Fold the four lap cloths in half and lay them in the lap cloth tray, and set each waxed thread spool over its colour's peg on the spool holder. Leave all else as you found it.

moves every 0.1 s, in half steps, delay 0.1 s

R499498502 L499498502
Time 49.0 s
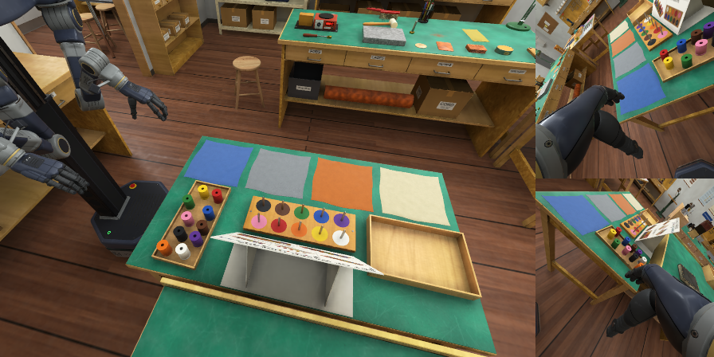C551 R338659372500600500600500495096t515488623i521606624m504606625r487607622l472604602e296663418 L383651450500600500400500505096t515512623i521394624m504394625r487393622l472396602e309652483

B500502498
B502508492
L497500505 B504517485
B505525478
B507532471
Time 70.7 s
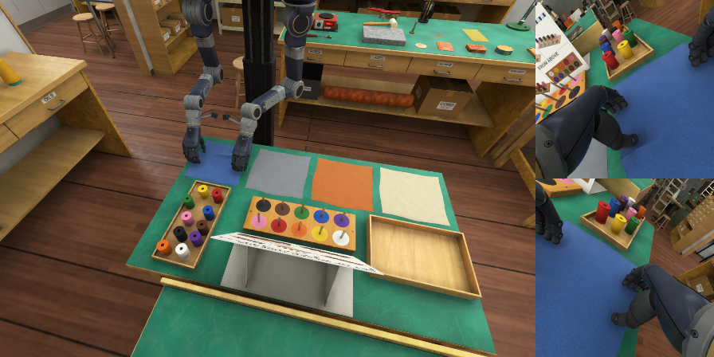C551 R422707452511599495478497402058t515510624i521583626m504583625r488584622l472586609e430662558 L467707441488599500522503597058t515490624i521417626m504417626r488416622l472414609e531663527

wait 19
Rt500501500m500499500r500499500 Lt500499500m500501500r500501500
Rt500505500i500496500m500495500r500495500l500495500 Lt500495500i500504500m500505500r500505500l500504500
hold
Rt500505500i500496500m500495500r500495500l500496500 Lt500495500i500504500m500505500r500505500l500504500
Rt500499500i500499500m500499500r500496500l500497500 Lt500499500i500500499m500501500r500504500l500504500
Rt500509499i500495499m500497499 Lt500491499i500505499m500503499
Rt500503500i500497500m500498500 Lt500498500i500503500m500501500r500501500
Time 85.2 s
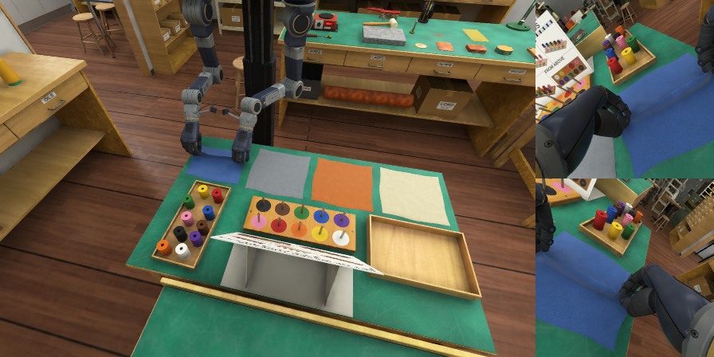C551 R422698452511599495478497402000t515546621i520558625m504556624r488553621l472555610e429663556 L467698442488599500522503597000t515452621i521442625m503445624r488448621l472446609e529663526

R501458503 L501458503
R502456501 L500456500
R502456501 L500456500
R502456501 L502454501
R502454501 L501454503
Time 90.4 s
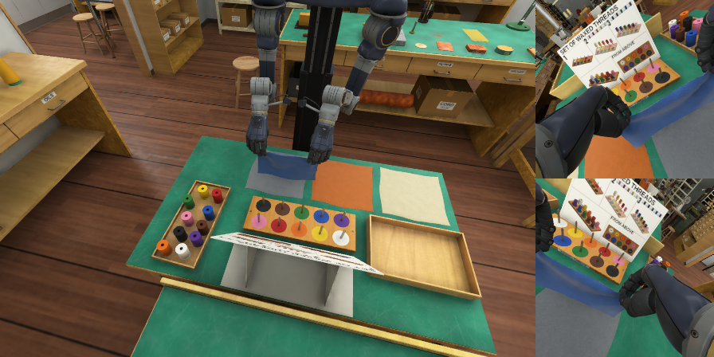C551 R505671420511599495479497402000t515546621i520558625m504556624r488553621l472555610e511663511 L550671410488599500521503598000t515452621i521442625m503445624r488448621l472446609e602662490

B510567501
B509565501
B509563501
B509560501
B508556501
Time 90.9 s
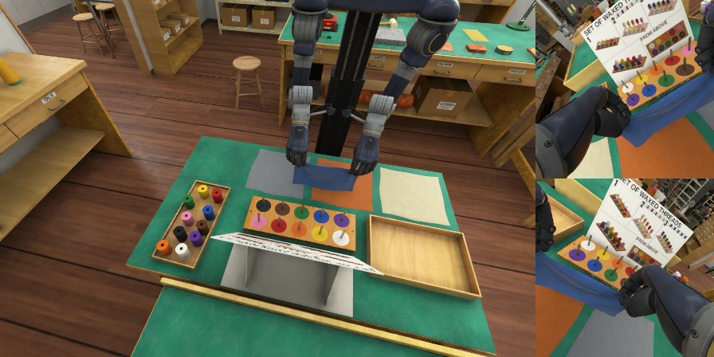C551 R537671407511599495480497402000t515546621i520558625m504556624r488553621l472555610e539663501 L582671398488599500521503598000t515452621i521442625m503445624r488448621l472446609e630662479

B507552501
B507547501
B506541501
B505536501
B504530500
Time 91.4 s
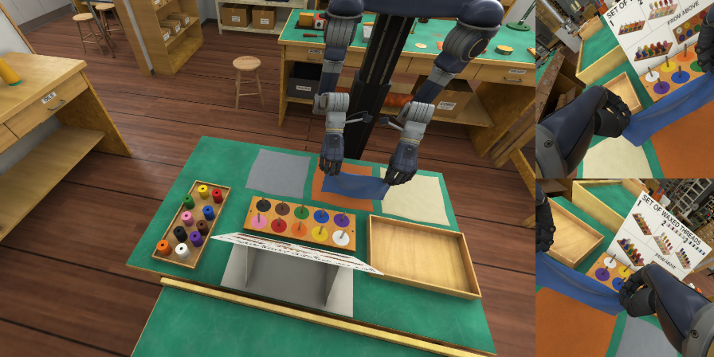C551 R566671396511599495480497402000t515546621i520558625m504556624r488553621l472555610e569663489 L611671387487599500520503598000t515452621i521442625m503445624r488448621l472446609e660662468

B504524500
B503517500
B501510500
B500504500
hold
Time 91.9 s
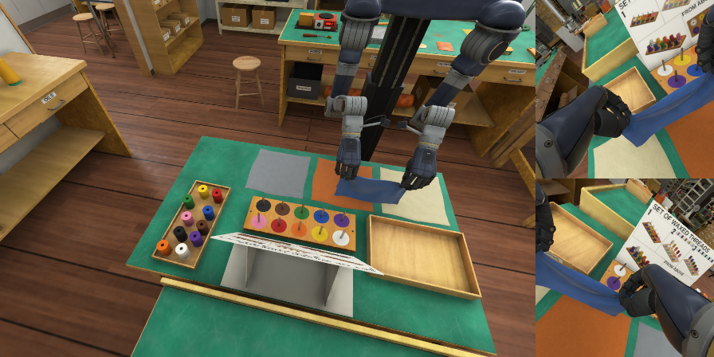C551 R576671393511599495480497402000t515546621i520558625m504556624r488553621l472555610e577663486 L621671383487599500520503598000t515452621i521442625m503445624r488448621l472446609e668662465

hold
hold
hold
hold
hold
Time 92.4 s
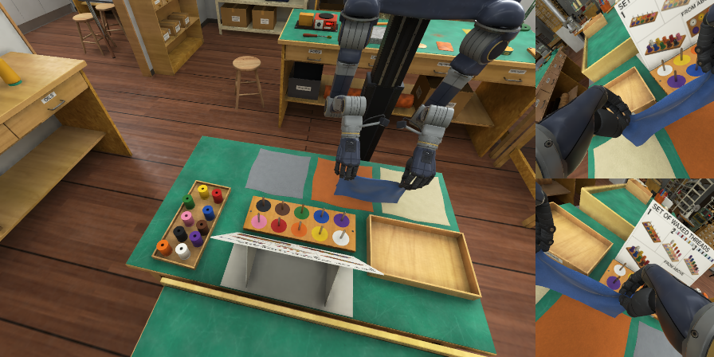C551 R576671393511599495480497402000t515546621i520558625m504556624r488553621l472555610e577663486 L621671383488599500520503598000t515452621i521442625m503445624r488448621l472446609e668662465

hold
hold
hold
hold
hold
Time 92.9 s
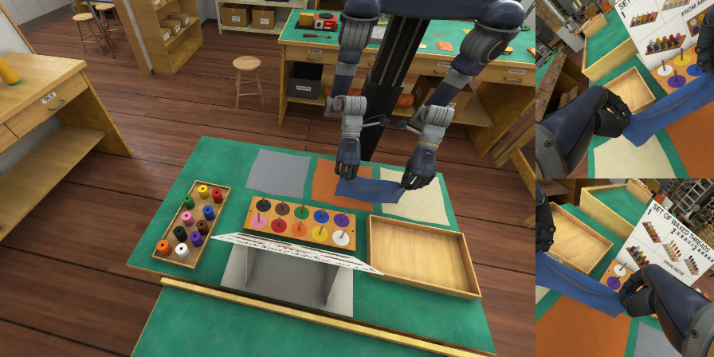C551 R576671393511599495480497402000t515546621i520558625m504556624r488553621l472555610e577663486 L620671383488599500520503598000t515452621i521442625m503445624r488448621l472446609e668662465

hold
hold
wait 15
R508494498 L508494498
R517490491497500501500 L517490491497500501500
R528484484495500501500 L526484483495500501500
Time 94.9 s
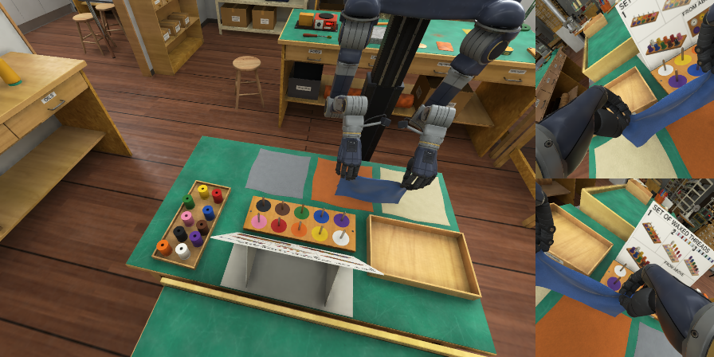C551 R577670392511599494480496402000t515546621i520558625m504556624r488553621l472555610e577663485 L622670382488599499520504598000t515452621i521442625m503445624r488448621l472446609e668662465

R535478479495502501500 L536478477
R541476473495502501500 L542474471495502501500
R543476465493500500500 L543474465493502500500
R543476462493500500500 L542476460492500502500
R541480461492502502500 L540480459492500502500
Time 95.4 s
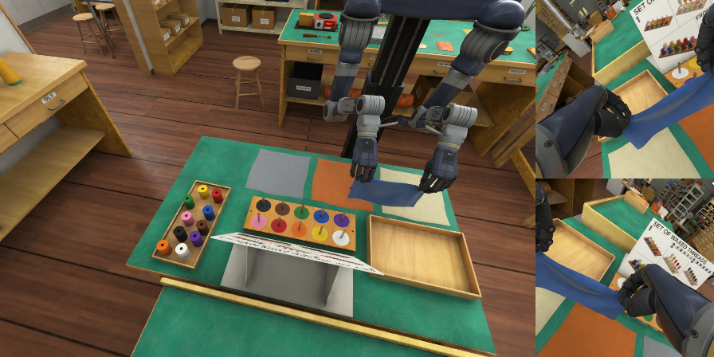C551 R588664383510599488479491403000t515546621i520558625m504556624r488553621l472555610e575662476 L633664373486599493521509597000t515452621i521442625m503445624r488448621l472446609e665661461

R540484459492502502500 L540484459493500500500
R539488458492500502500 L537488457490500501500
R536490454490500501500 L535490451490500501500
R535490451490500501500 L537490448492500502500
R536490447492500502500 L534492446492500502500
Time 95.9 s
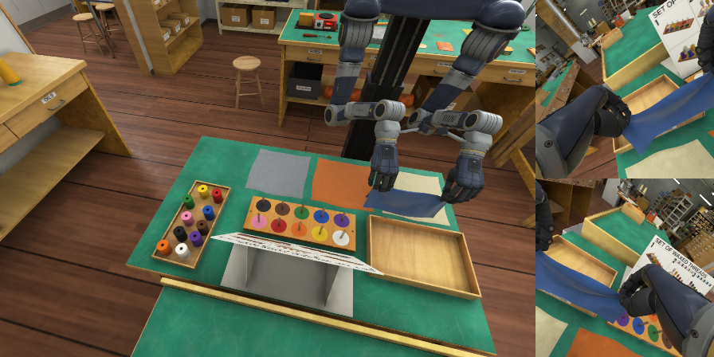C551 R598660369508598481479483404000t515546621i520558625m504556624r488553621l472555610e576659465 L643660359485598486521517596000t515452621i521442625m503445624r488448621l472446609e660659454

R532492445492500502500 L530492444490500501500
R528494444490500501500 L530492441490500501500
R526494443490500501500 L525494441490500501500e480482458
R519494444490500501500 L518496441489498503500
R512496444490500501500 L513496443489500503500
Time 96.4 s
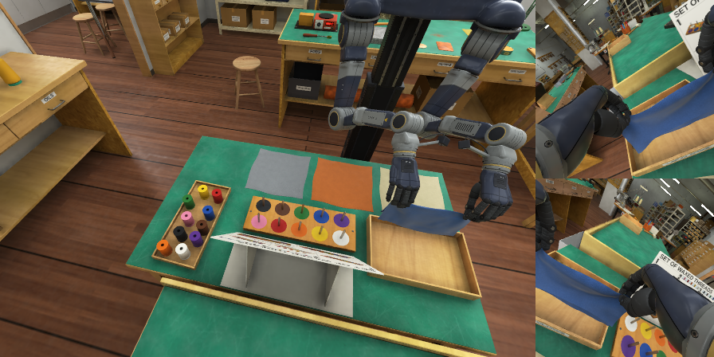C551 R606659352506596473479475406000t515546621i520558625m504556624r488553621l472555610e578655453 L650659341483596478521526594000t515452621i521442625m503445624r488448621l472446609e656655443

R504498445490500501500 L505496443490500501500
R498500443490500501500 L498498443490500501500
R494504439489500503500 L494502439490500501500
R492506435489500503500t504524487 L492506435489498503500
R490510434488500500500 L492512435489498503500
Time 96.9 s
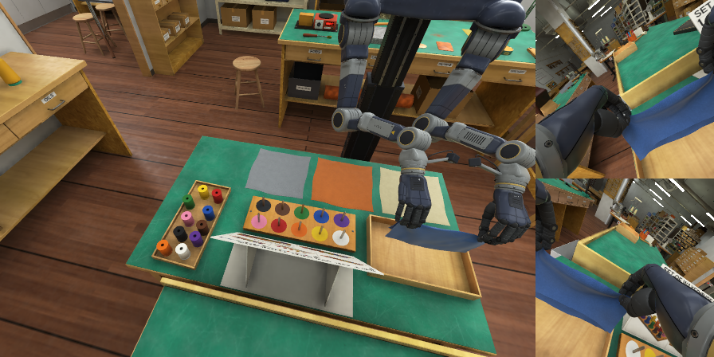C551 R605660334503594465480466408000t515546621i520558625m504556624r488553621l472555610e579649444 L650660323481593470521534592000t515452621i521442625m503445624r488448621l472446609e654650432

R490514438488500500500i500482493r500499500 L491516437489500503500
R489518447489500503500 L490518446487500502500
R493522457489500503500 L492520458490498501500e500486479
R494526471m500492497l501499500 L494526474493500500500e499488486
R495528485 L495528485e503494490
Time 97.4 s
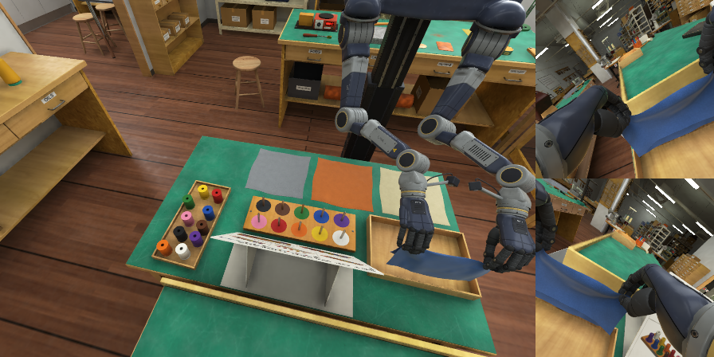C551 R603665320502590457481459411000t515546621i521558625m504556624r488552621l472555610e579645439 L648665309480590462520541589000t515452621i521442625m503445624r488448621l472446609e655646426

R496526495 L497526494
R498518499t504524487m501492496 L498518499
R499508502 L499508502
R499500502498500499500
L501498503
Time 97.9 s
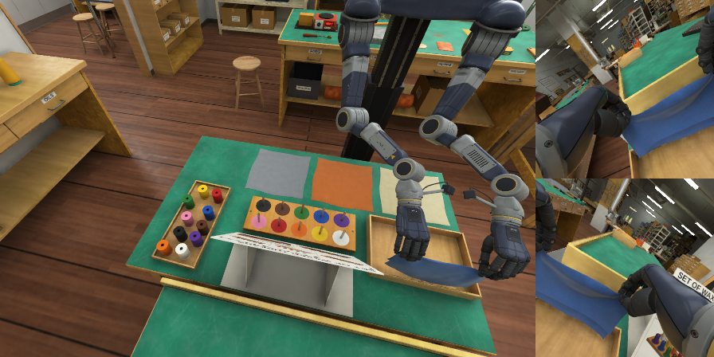C551 R603670318502590457481458411000t515546621i521558625m504556625r488552621l473554610e580644438 L647670307480590461520542588000t515452621i521442625m503445624r488448621l472446609e655646425

hold
hold
hold
hold
L498496503
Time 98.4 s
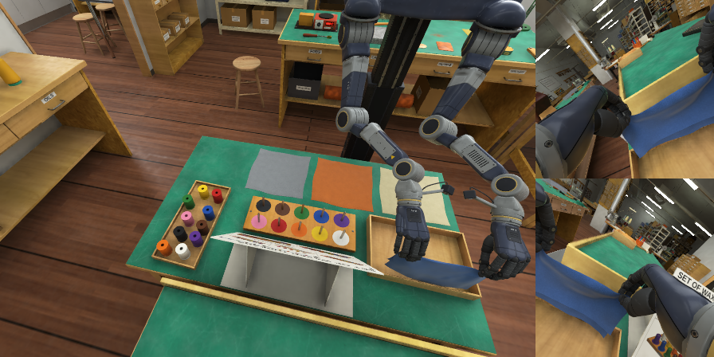C551 R603670318503590456480458411000t515546621i521558625m505556625r488552621l473554610e580644438 L647670307480590461520542588000t515452621i521442625m503445624r488448621l472446609e655646425

hold
hold
hold
hold
hold
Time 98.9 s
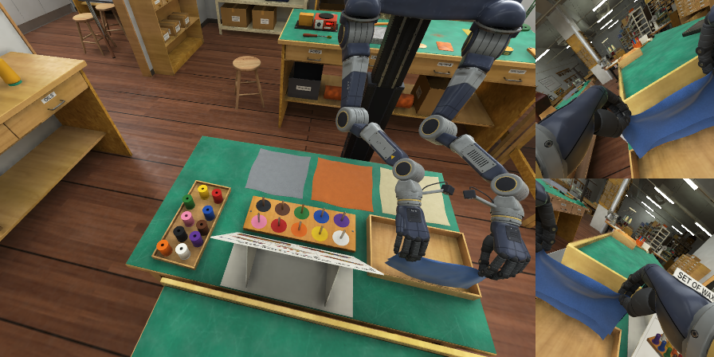C551 R603670318503590456480458411000t515546621i521558625m505556625r488552621l473554610e580644438 L647670307480590461520542588000t515452621i521442625m503445624r488448621l472446609e655646426

hold
hold
hold
hold
hold
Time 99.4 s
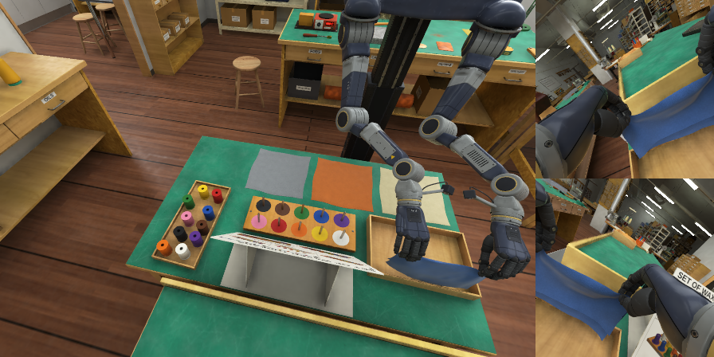C551 R603670318503590456480458411000t515546621i521558625m505556625r488552621l473554610e580644438 L647670307480590461520542588000t515452621i521442625m503445624r488448621l472446609e655646426

hold
hold
hold
hold
hold
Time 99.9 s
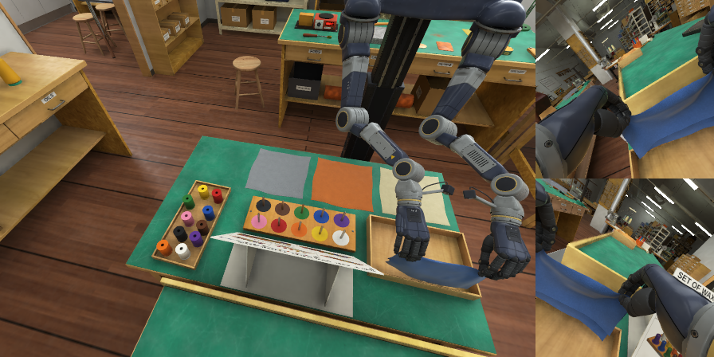C551 R603670318503590456480458411000t515546621i521558625m505556625r488552621l473554609e580644438 L647670307480590461520542588000t515452621i521442625m503445624r488448621l472446609e655646426

hold
hold
hold
hold
hold
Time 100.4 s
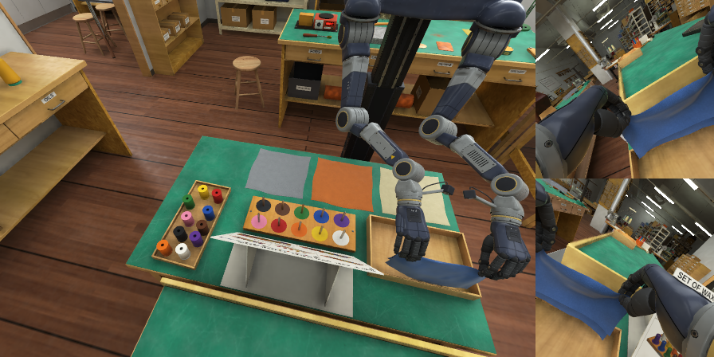C551 R603670318503590456480458411000t515546621i521558625m505556625r488552621l473554609e580644438 L647670307480590461520542588000t515452621i521442625m503445624r488448621l472446609e655646426

hold
hold
hold
hold
hold
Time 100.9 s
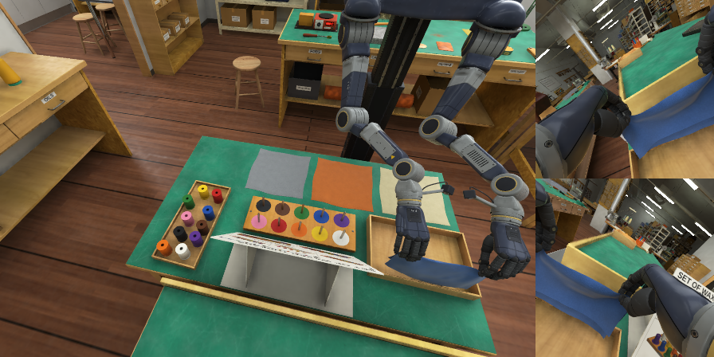C551 R603670318503590456480458411000t515546621i521558625m505556625r488552621l473554610e580644438 L647670307480590461520542588000t515452621i521442625m503445624r488448621l472446609e655646426

hold
hold
hold
hold
hold
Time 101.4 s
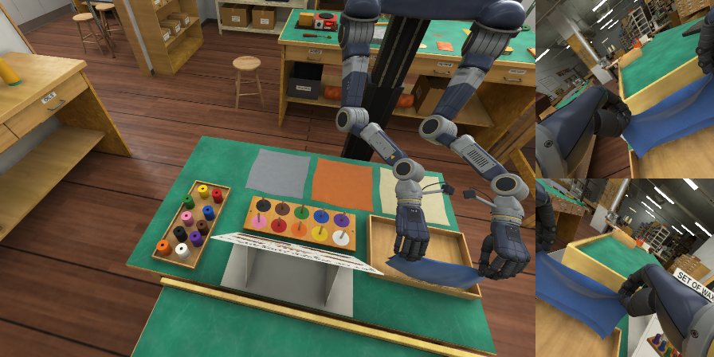C551 R603670318503590456480458411000t515546621i521558625m505556625r488552621l473554610e580644438 L647670307480590461520542588000t515452621i521442625m503445624r488448621l472446609e655646426

hold
hold
hold
hold
hold
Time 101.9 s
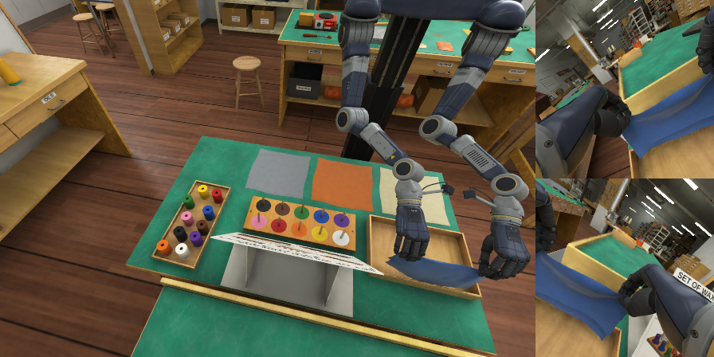C551 R603670318503590456480458411000t515546621i521558625m505556625r488552621l473554610e580644438 L647670307480590461520542588000t515452621i521442625m503445624r488448621l472446609e655646426

hold
hold
hold
hold
hold
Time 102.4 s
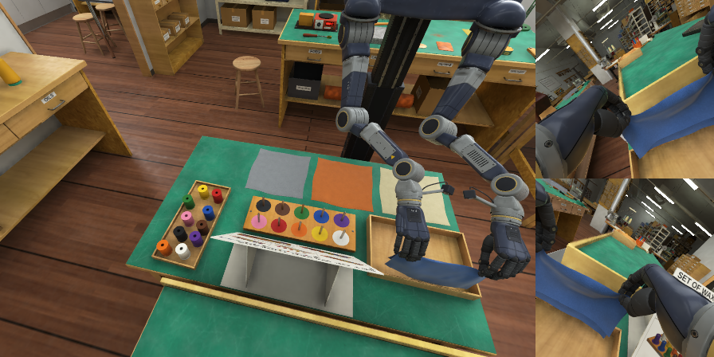C551 R603670318503590456480458411000t515546621i521558625m505556625r488552621l473554610e580644438 L647670307480590461520542588000t515452621i521442625m503445624r488448621l472446609e655646426

hold
hold
hold
hold
hold
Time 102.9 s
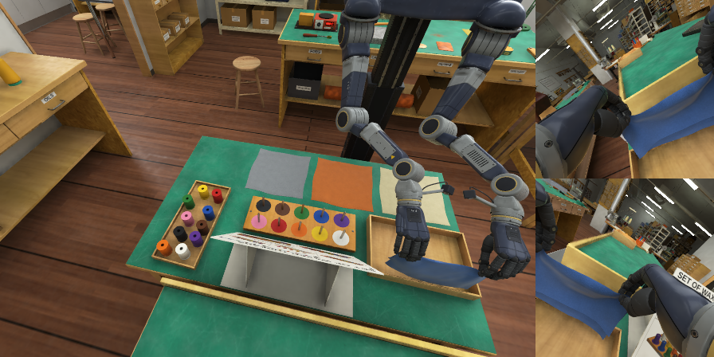C551 R603670318503590456480458411000t515546621i521558625m505556625r488552621l473554609e580644438 L647670307480590461520542588000t515452621i521442625m503445624r488448621l472446609e655646426

hold
R498504503 L501504503
R500510504 L501510503
R500516504 L500514504
R500520504 L500518504
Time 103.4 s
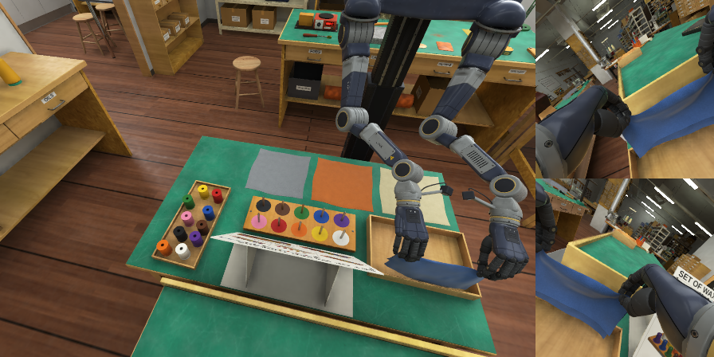C551 R603673318503590456480458412000t515546621i521558625m505556625r488552621l473554610e580644439 L647672307480590462520542588000t515452621i521442625m503445624r488448621l472446609e656646426

R501522510 L502520508
R504520514502500501500 L503522515502500501500
R504518521 L503520523
R505516528503500499500 L505516528503500499500
R505516531 L506514529
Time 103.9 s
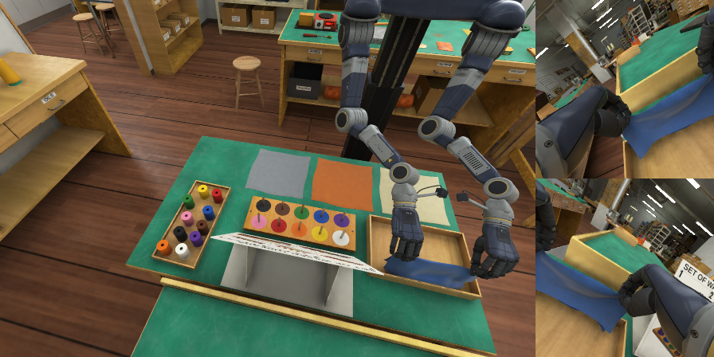C551 R604678322502591458481459411000t515546621i521558625m505556625r488552621l473554610e580646441 L648678311479590463520541589000t515452621i521442625m503445624r488448621l472446609e657648429

R506512529503500499500 L505514528503500499500
R506514529504500498500 L505514528504500500500
R505514528504500498500 L506512529504500500500
R505514528504500500500 L506514529504500498500
R506514526504500500500 L505516528504500498500
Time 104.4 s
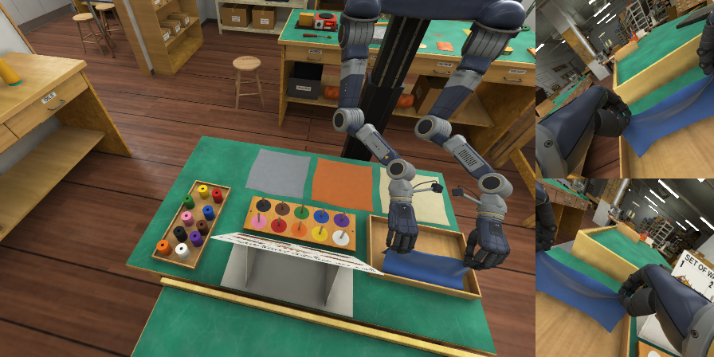C551 R605683330503592461480462410000t516546621i521558625m505556625r488552621l473554609e580651448 L650683319481592466520538590000t515452621i521442625m503445624r488448621l472446609e659653436

R506516526505500499500 L504514525505500499500
R506516526505500499500 L506516526507500500500
R504516525505500499500 L504518525507500500500
R504518525507500500500 L505518524505500499500
R505518524507500500500 L505518524505500499500
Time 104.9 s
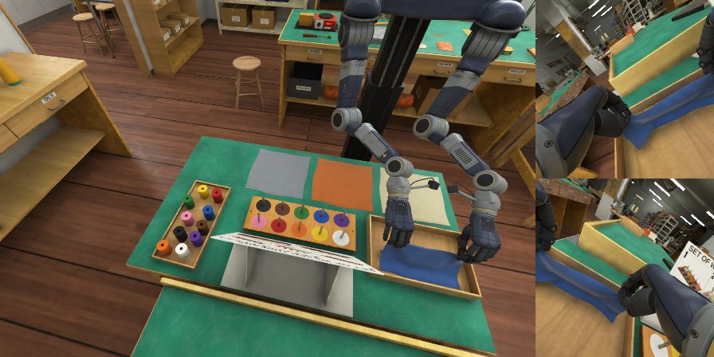C551 R607688337504594466479468408000t516546621i521558625m505556625r488552621l473554609e580654452 L651688326482594471521532592000t515452621i521442625m503445624r488448621l472446609e660655441

R507520525505500499500 L505518524507500500500
R505520524506500497500 L505518524505500499500
R504520521506500497500 L505520524506500497500
R503520523507500500500 L505522524508500498500
R505522524507500500500 L504520521507500500500e496502507
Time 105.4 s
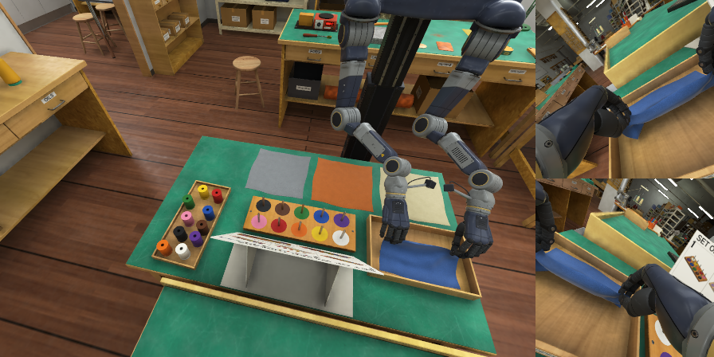C551 R608694343506596472479474406000t516546621i521558625m505556625r488552621l473554609e580655455 L653694332483596478521526594000t515452621i521442625m503445624r488448621l472446609e662657445

R504520521508500498500 L504522521507500500500
R504522521508500498500 L504522521508500498500
R502522520508500498500 L502522520509500496500
R503522518510500499500t504524487 L502522520509500496500
R503520515508500498500 L503518515508500498500
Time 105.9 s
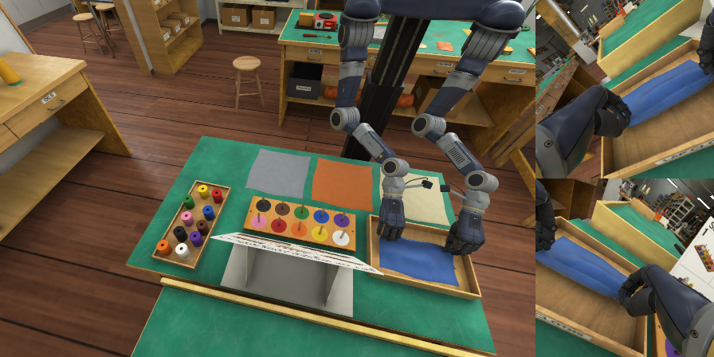C551 R609700348507598479479481404000t516546621i521558625m505556625r488552621l473554609e580656457 L654700337485598485521518596000t515452621i521442625m503445624r488448621l472446609e662658446

R502516513505500499500 L503516511507500500500
R499510509i499482492 L502510508
R500506504503500499500m500491496 L500506507t504477487
hold
L499500502
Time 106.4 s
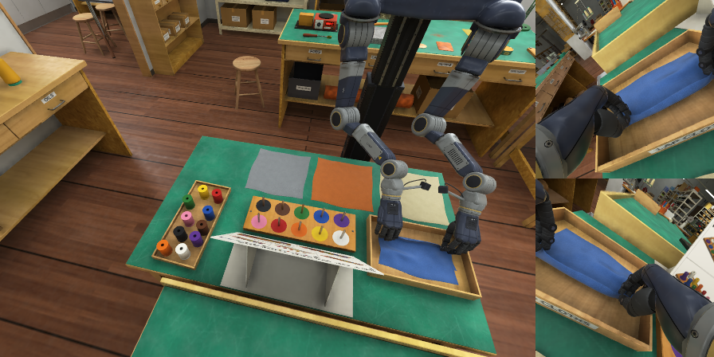C551 R610704350508598484478486403000t516546621i521558625m504556625r488552621l473554610e580657457 L655703340485598489521514597000t515452621i521442625m503445624r488448621l472446609e662658447

Rr500499500
hold
hold
R499492502 L500492500
R500486500 L500484500
R499476497e493494492 L498474499
